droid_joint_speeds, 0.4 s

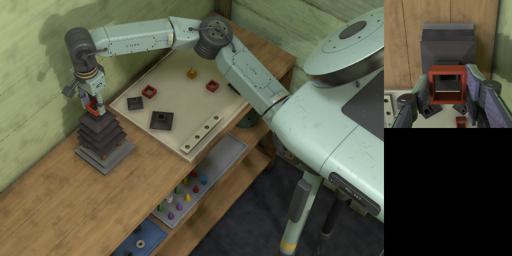R joints 7 110 -85 72 -72 101 -28, 731 303 988, 0 -1 -100, 100 9 0, 39. Torso joints 610. Base. Camera -179 793 2247, 42 -41 -81, -70 -71 -1

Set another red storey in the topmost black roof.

[-0.02, -0.01, -0.01, -0.01, -0.01, -0.01, 0.00, 0.75, 0.000, 0.000, 0.000, 0.000]
